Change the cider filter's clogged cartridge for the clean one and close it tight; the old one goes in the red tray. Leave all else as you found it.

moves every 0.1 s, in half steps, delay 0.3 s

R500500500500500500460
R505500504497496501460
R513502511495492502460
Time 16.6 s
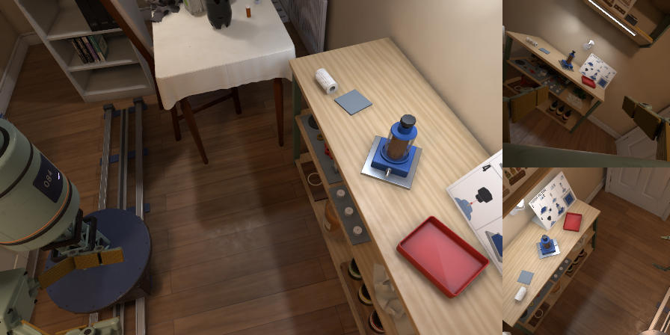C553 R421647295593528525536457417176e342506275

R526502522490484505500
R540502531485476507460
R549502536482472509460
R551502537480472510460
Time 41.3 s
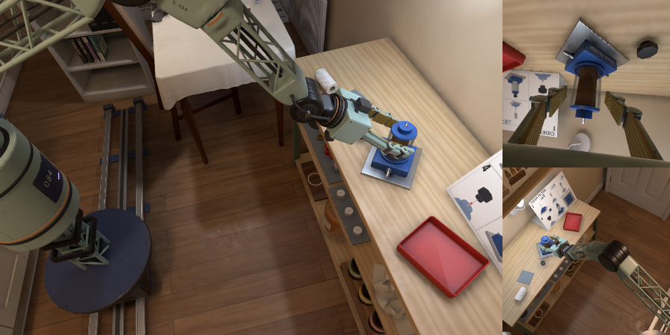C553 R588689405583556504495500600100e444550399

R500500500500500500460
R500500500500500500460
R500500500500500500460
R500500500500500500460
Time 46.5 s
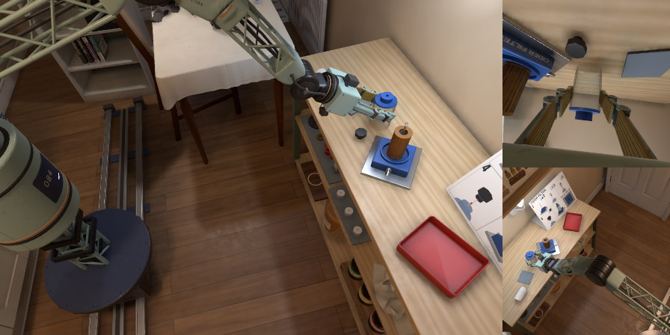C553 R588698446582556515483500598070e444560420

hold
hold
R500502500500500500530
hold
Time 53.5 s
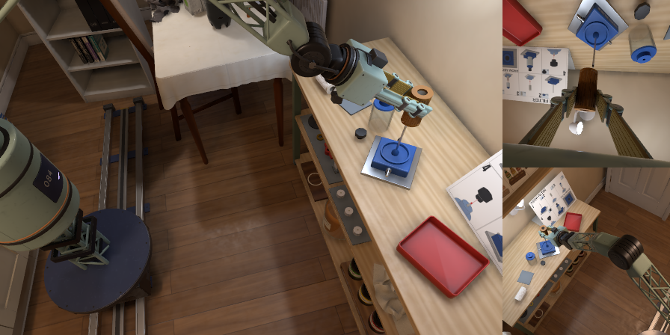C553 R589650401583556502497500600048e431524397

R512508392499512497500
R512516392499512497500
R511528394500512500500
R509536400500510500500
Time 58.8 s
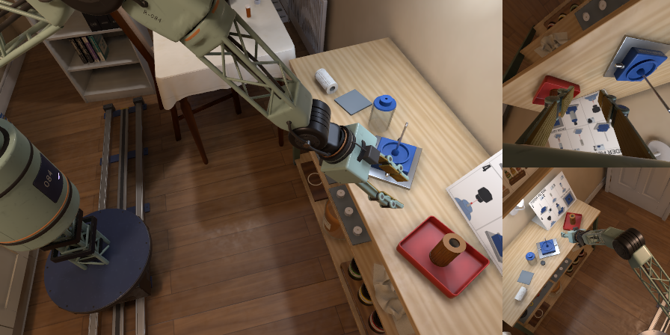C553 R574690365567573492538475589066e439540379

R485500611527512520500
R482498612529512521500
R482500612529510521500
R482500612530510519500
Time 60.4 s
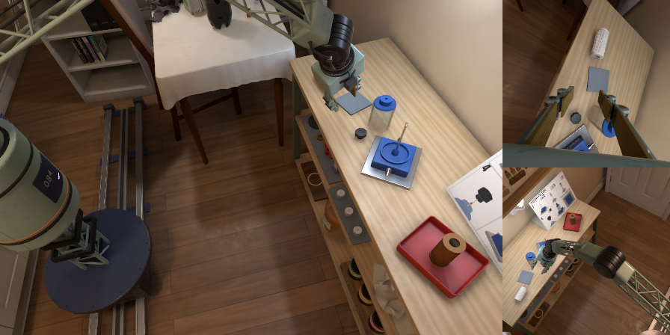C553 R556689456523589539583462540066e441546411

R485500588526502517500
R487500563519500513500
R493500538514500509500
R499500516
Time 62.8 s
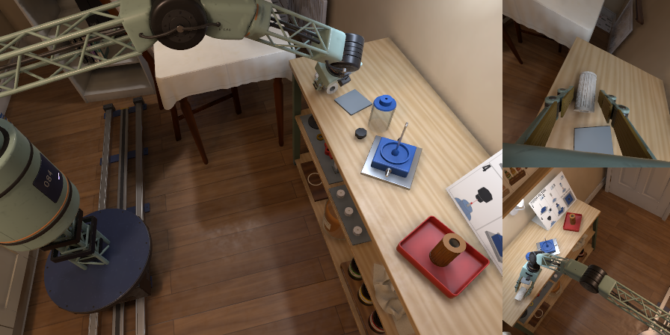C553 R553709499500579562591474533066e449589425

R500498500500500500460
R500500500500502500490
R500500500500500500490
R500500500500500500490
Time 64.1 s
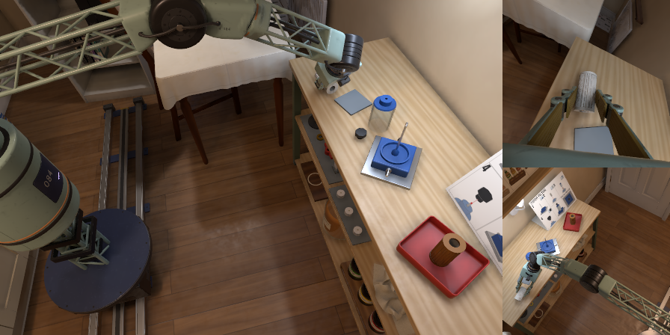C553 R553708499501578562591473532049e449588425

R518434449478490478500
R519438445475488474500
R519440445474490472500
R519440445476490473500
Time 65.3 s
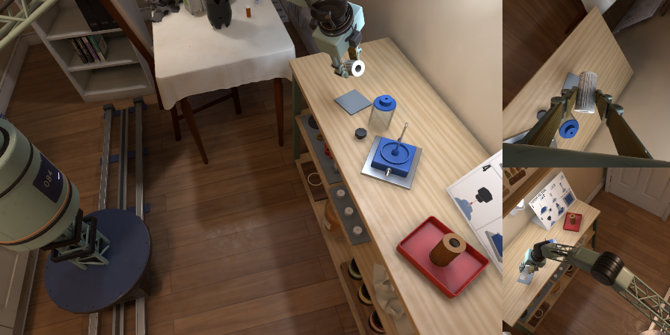C553 R563670470534587536560451563049e435536420

R522462438474486476500
R525466434475486474500
R523470432474488476500
R523476432474488476500
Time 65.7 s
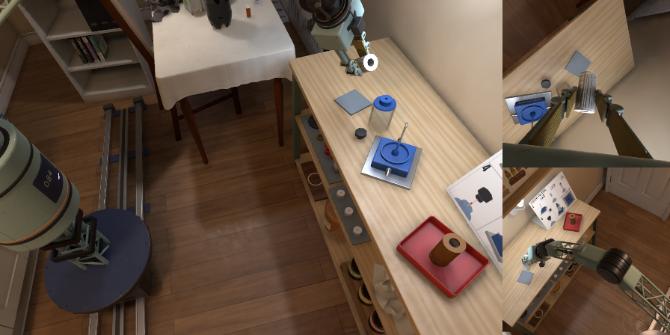C553 R567659458547584526543452577049e429524418

R523480432474488478500
R523488432476488479500
R520494437479488482500
R516496453484492486500
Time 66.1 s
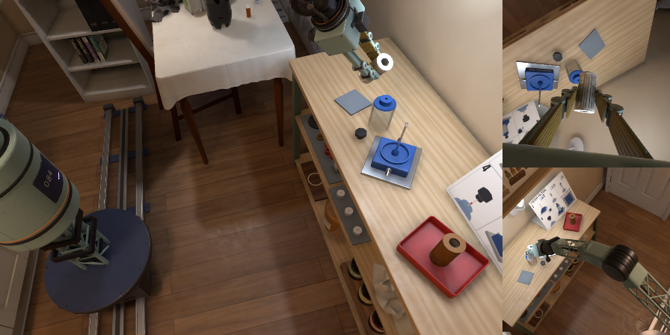C553 R573651441561577516524463590049e426517412

R507500473490496492500
R502504482493498495500
R503502480495498496500
R505500480495498496500
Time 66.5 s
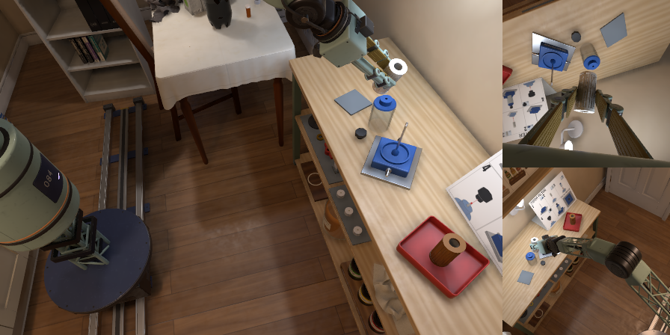C553 R577649431568572512513472595049e426517409

R505502480495498496500
R506500483495498496500
R506500483495498496500
R507500475492496493500
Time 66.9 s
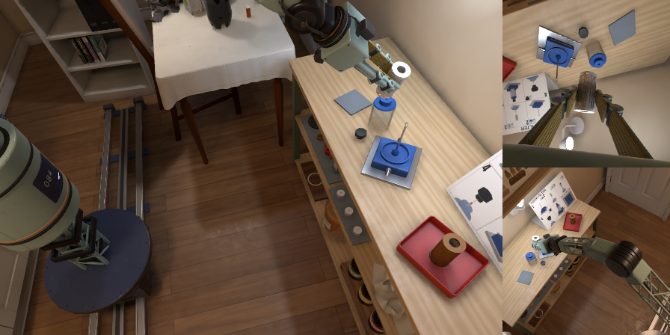C553 R578650427570571509510477597049e426517408

R509500467491494490500
R513500462489492490500
R513502456489492490500
R517500451487492487500
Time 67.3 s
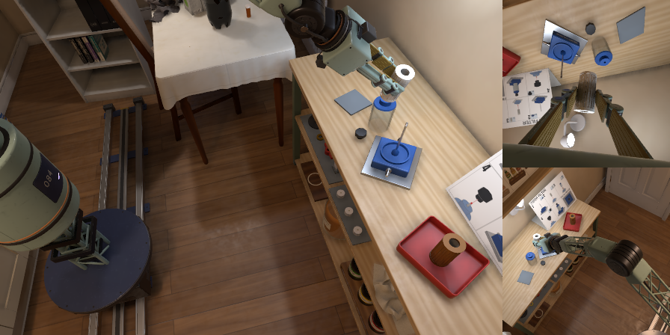C553 R579650423572569507508481598049e427518406

R518500449484492486500
R516502448483492488500
R512508458487494489500
R508520477
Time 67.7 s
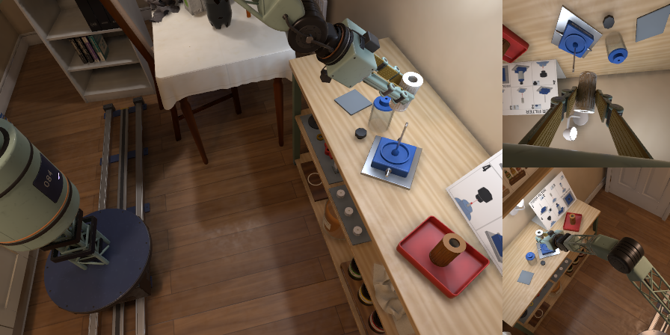C553 R583650414577564506501490599049e428519402

R503522492497500497500
R500514500498500499500
hold
hold
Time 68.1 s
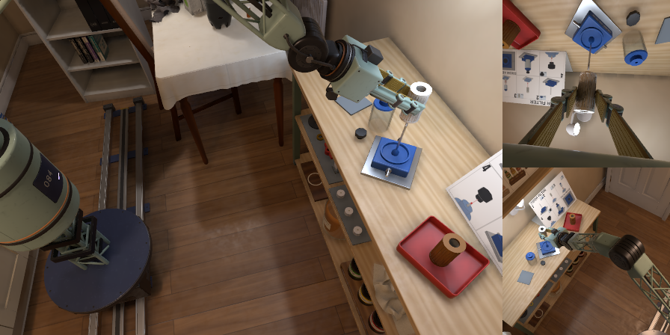C553 R585652405581559504495499600049e430522398

hold
R499510497
R497526497
R499548497
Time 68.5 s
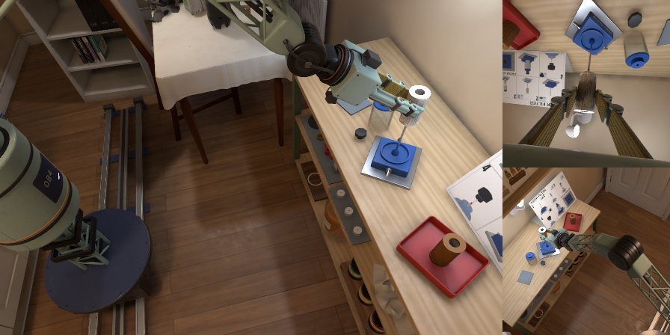C553 R585654405581558504495500600049e431523398

R500564500
R500574500
R500578500
R500574500
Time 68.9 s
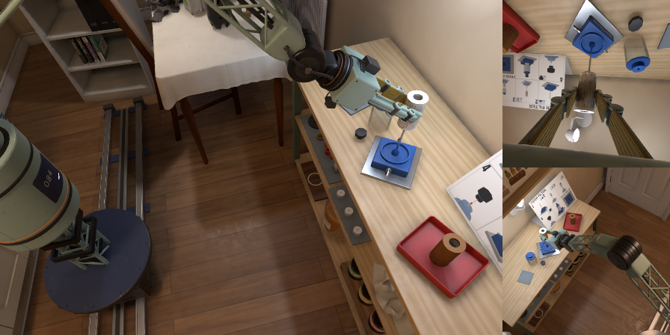C553 R585659405581559504495500600049e433527398

R500566500
R498550499
R498534499
R500528500
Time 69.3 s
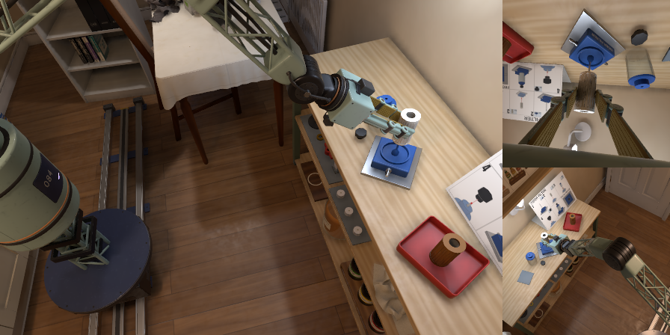C553 R585675405581558504495500600049e438538398

R500524500
R500526500
R499526502
R499524502
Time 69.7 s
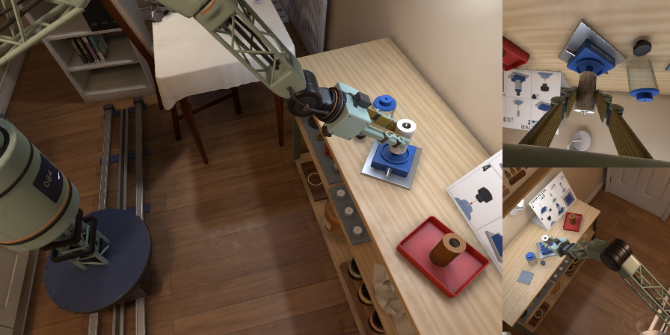C553 R585684405581558504495500600049e441544398

R500518500
hold
R500504500
hold
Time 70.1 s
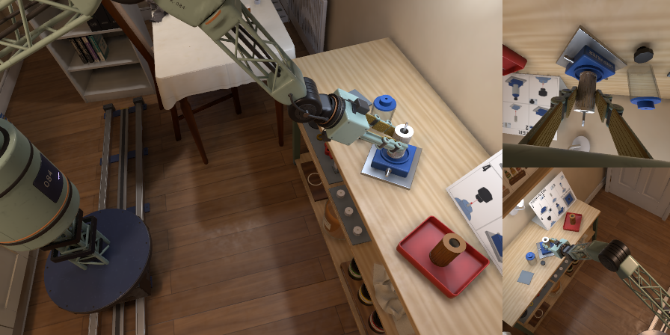C553 R585690405581558504495500600049e443548398

hold
R498502499500500500527
hold
R500502500
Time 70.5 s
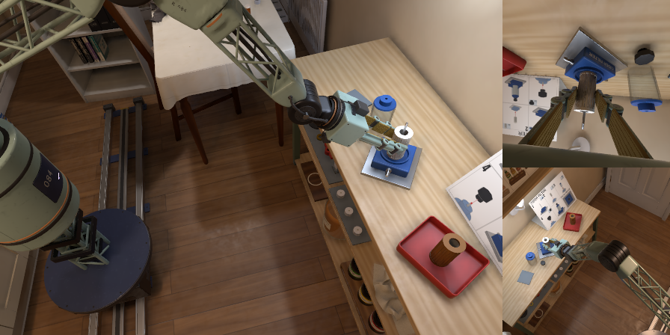C553 R585691405581558504495500600049e443549398

hold
hold
hold
R494496500
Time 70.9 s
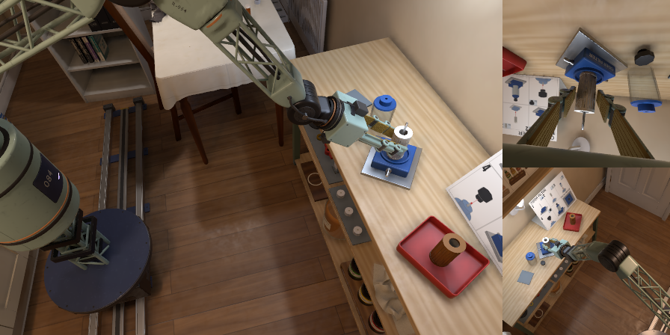C553 R585691405581558504495500600063e443549398

R484488499
R466476499
R450462498
R441456505499500502524
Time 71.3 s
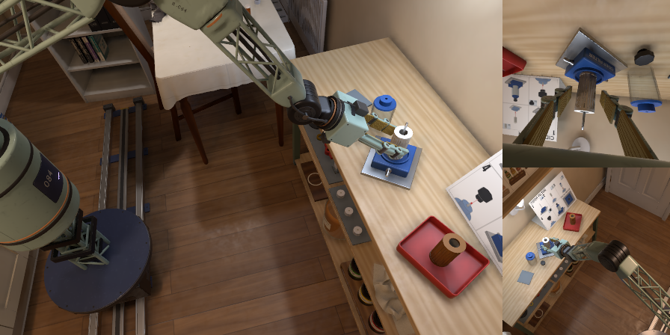C553 R584691405581558504495500600076e443548398

R444462516499498502500
R458480541499496502500
R478500569500492500500
R493514593500490500500
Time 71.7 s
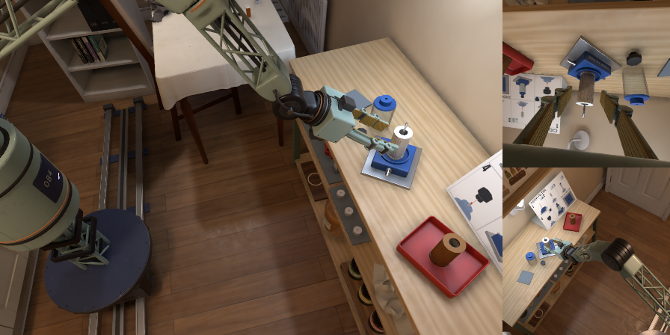C553 R573683405582558504495500600076e437535399

R498520603501490498500
R499518601501490498500
R499518595501490498500
R499514578501492496500
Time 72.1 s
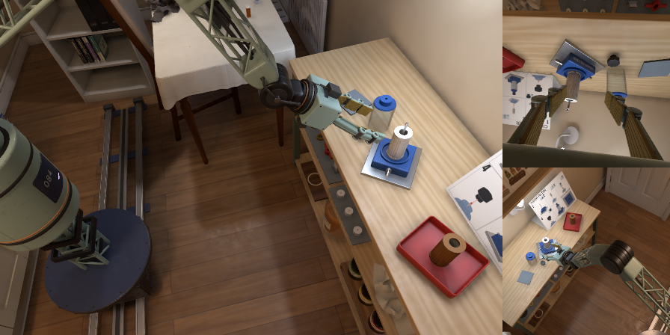C553 R569683418581558508490500600100e436534406

R499510552501494496500
R498506529
hold
R500500500502498501500
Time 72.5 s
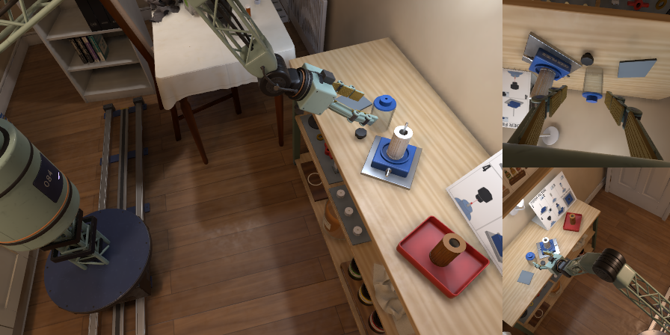C553 R568686438582556513484500599100e437539417

hold
R500500500
R504502501
R514510503
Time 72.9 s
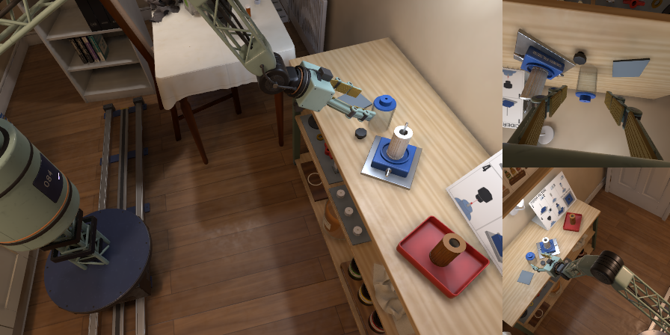C553 R568687442582556514483500599100e437540418

R528522503
R546534507
R556538511501498498500
R557542511
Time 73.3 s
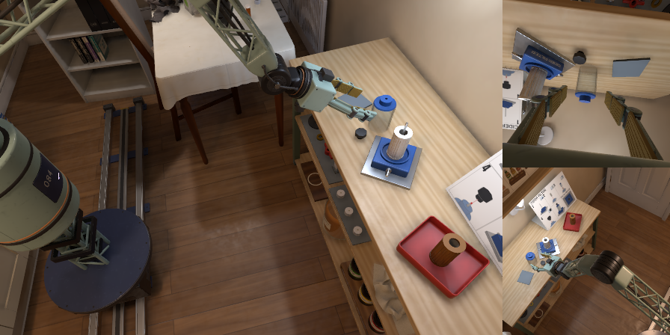C553 R569688442582556515482500598100e438541418

R550534509
R540526507
R528518505
R520512503
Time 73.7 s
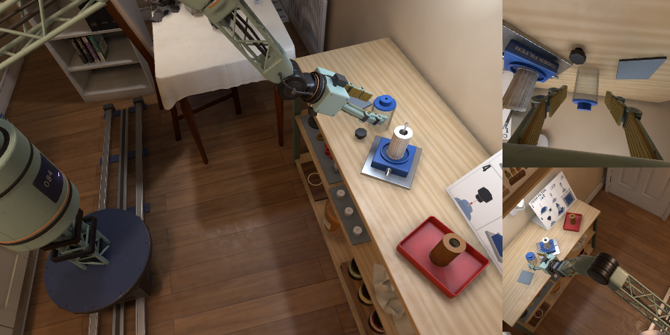C553 R581696444581556515482500598100e442554419

R514510503
hold
hold
R498500499500500500460
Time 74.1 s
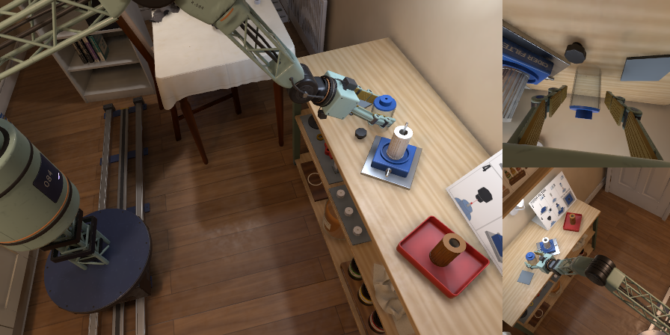C553 R588701446581556516482499598100e445562419

R500500500500500500460
R500500500500500500460
R500500500500500500460
R500500500500500500460
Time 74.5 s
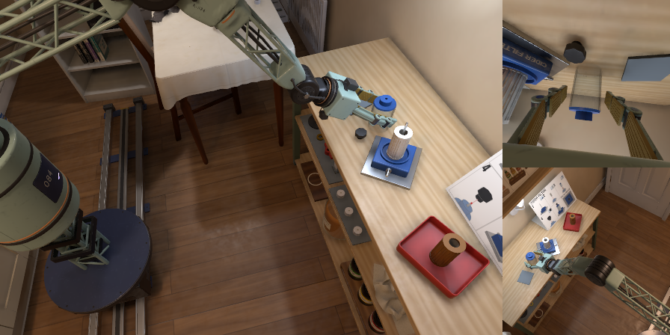C553 R588701446582556516482499598100e445563419

R500500500500500500460
R500500500500500500490
R500500500500500500490
R500500500500500500490
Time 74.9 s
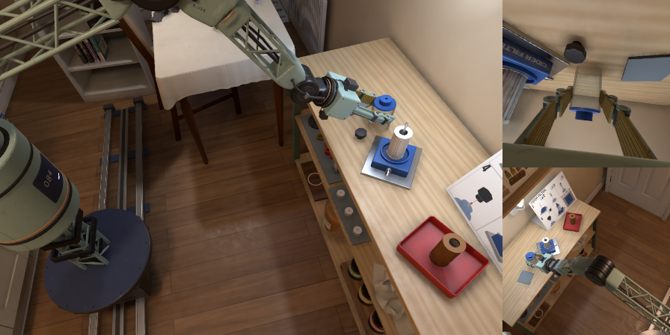C553 R588701446582556516482500598070e445563419

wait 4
R500488500
R501470498
R500446494
R500426487500502500500
R501412473
R500404462500504500500
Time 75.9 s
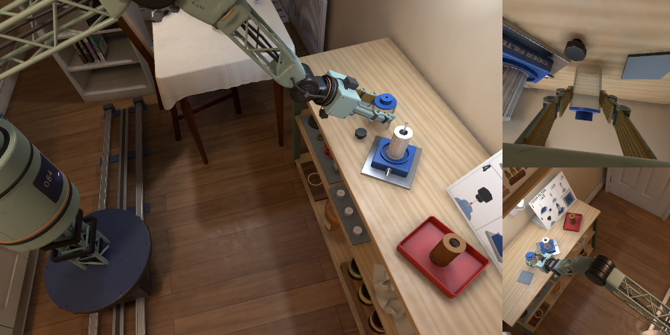C553 R588698446582555516482500598070e445561419

R500400456500504500500
R500400456500504500500
R501402454500506500500
R502402452
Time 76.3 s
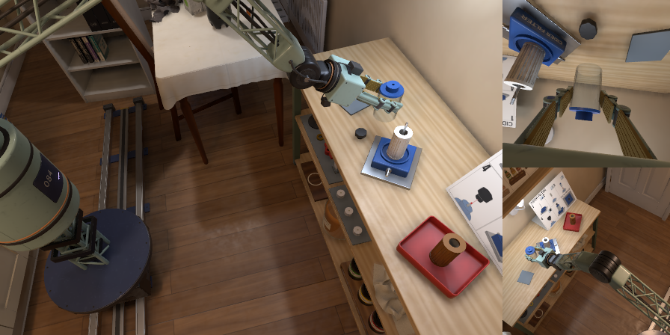C553 R588678439583554514484499599070e439542414

R501412443500506500500
R500424432500508500500
R502452416500508500500
R502478408499508502500
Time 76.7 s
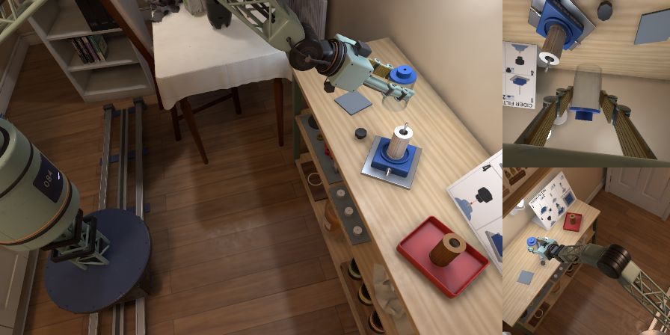C553 R588656429583554511487499599070e432528408

R502498420499508502500
R501506443499508502500
R500516470
R499522489
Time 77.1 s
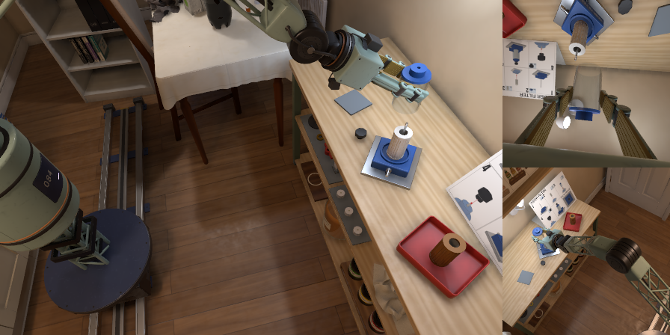C553 R589648413583555507492499600070e430523401

R501516498
R500504500
hold
hold
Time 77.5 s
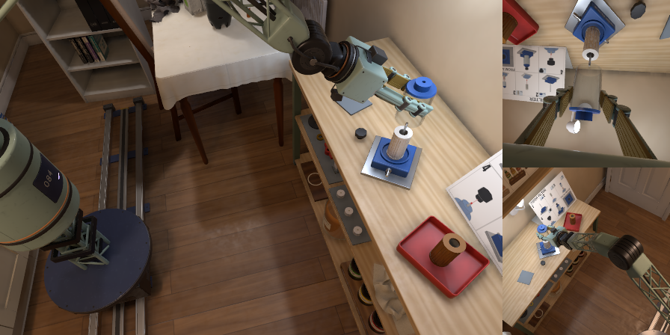C553 R589651405583556504495499600070e431524398

R500510500
R498526499501500498500
R500548500
R500564500
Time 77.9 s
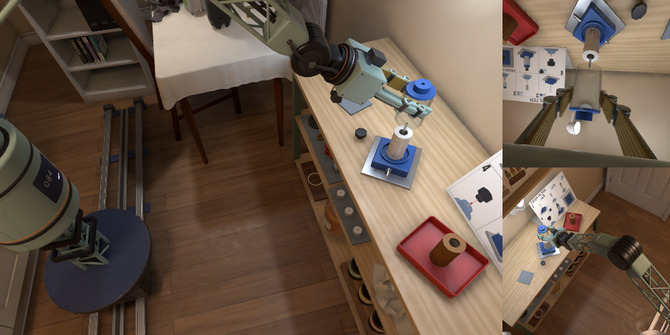C553 R589652405583556504496499600070e432525398

R500574500
R498576499
R498574499
R500568500
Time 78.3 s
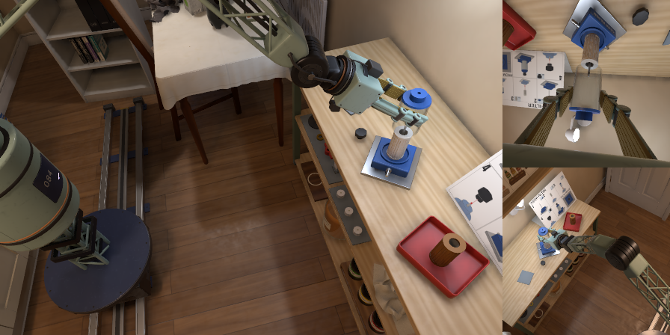C553 R589661405583556504496499600070e435531398

R500550500
R497536501
R497526501
R498526499
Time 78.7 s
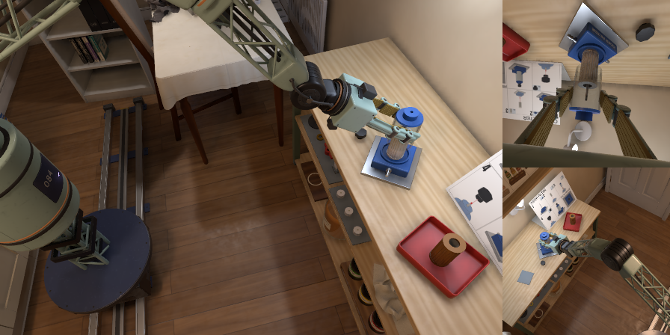C553 R589677405583555504496499600070e440542398

R500528500
R500524500
R500522500
R500518500
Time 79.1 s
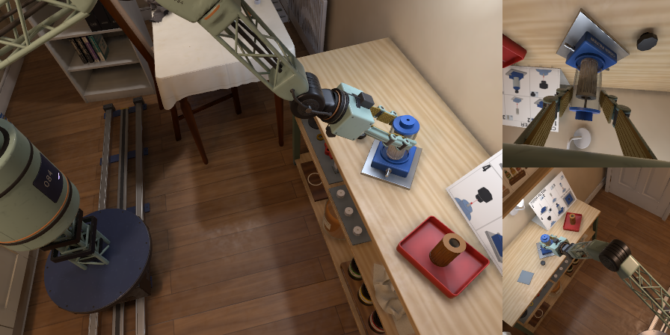C553 R588684405583555504496499600070e442547398

R500510500
hold
hold
R500502500
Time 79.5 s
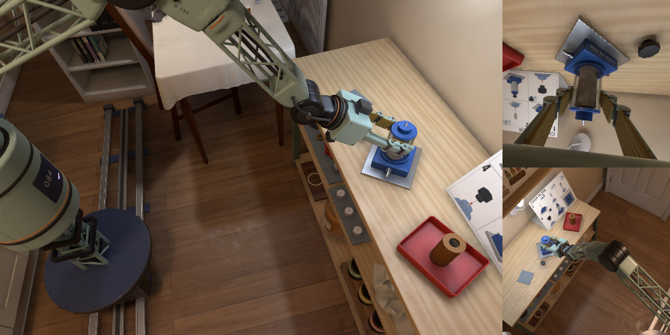C553 R589689405583555504496499600070e444551398

R500502500500500500530
hold
hold
hold
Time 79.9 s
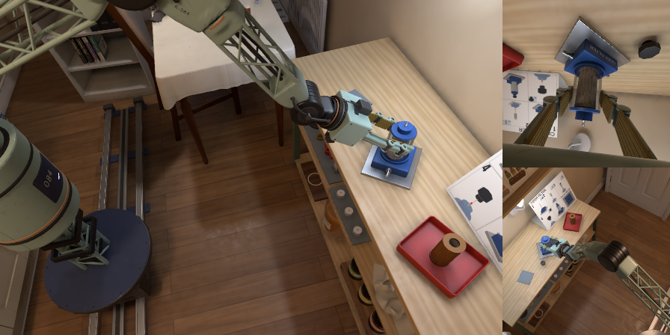C553 R588689405583555504496499600070e444551398

hold
hold
R498500499
R490494499
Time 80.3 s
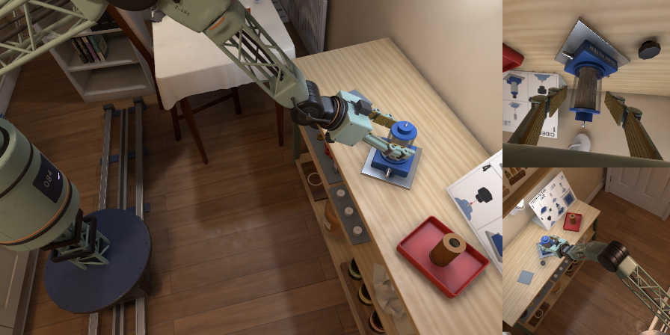C553 R588690405583555504496499600100e444551398

R479486499
R460472499
R445464500
R434456501
R435464503501500503460
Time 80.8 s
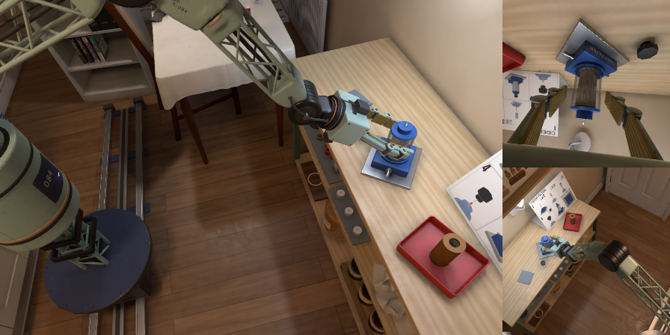C553 R586688405583555504496499600100e443549398

R442486516501498503500
R453510532499496502500
R461538552499494502500
R465554564499494502500
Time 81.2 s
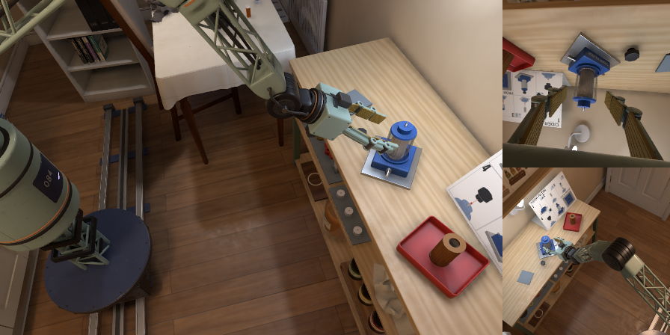C553 R573680405584555504496499600100e437535398

R467564571499492502500
R470566570499492502500
R470560564500492500500
R472552556500492500500
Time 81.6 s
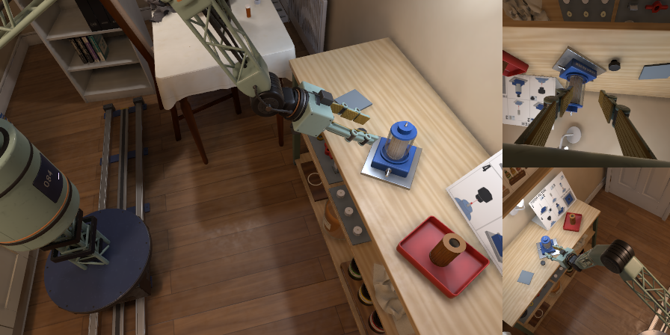C553 R563686415583555507492499600062e437535404

R479538542
R489522526500496500500
R494512511
hold
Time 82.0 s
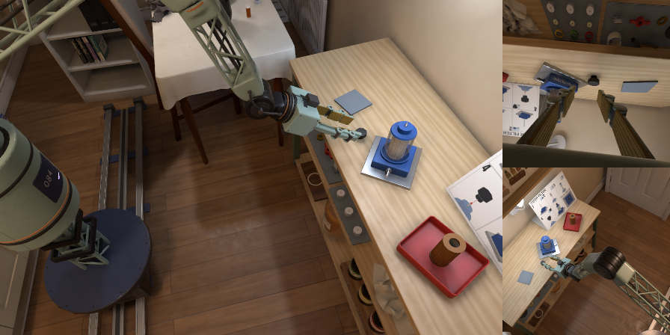C553 R557699429582556511487500599060e440544412

hold
hold
R510506501
R522514503
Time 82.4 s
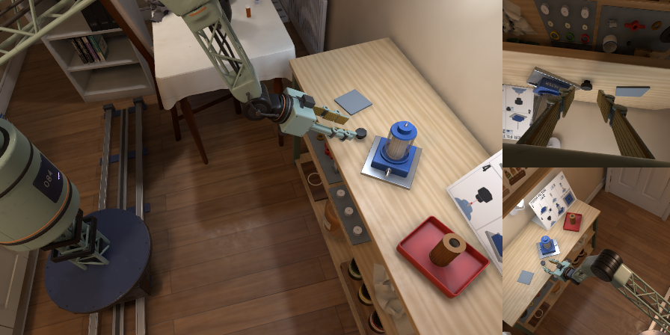C553 R555702432582556512485500599060e440546415

R539528505
R547532506
R544532507
R534524505
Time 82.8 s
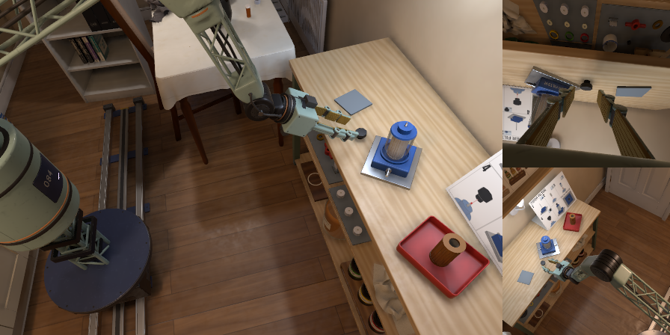C553 R558704433582556513485500599060e441548415

R524518504
R518514502
R510506501
hold
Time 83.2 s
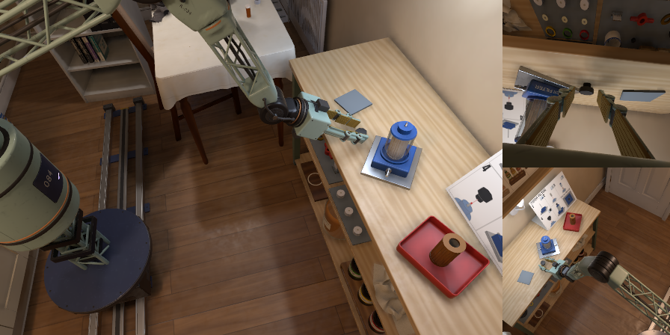C553 R567710434582556513485500599060e444558415

hold
R500500500500500500460
R500500500500500500460
R500500500500500500460
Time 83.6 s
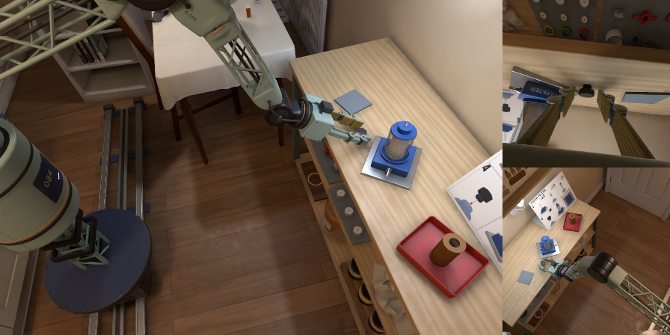C553 R569712434582556513485500599060e445560415

R500500500500500500460
R500500500500500500463
hold
hold
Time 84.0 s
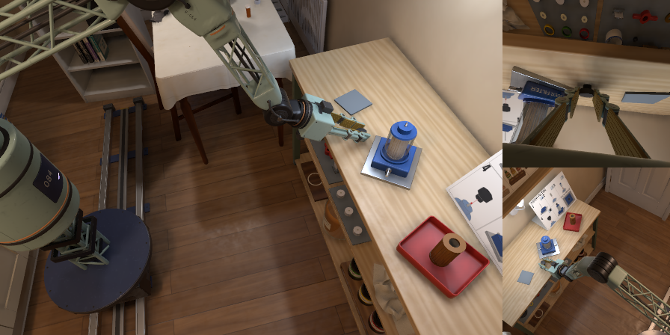C553 R569712434582556513485500599036e445560415

hold
R500488500
R500472500
R501450496502498501500
R505434491504494499500
R512420483508484496500
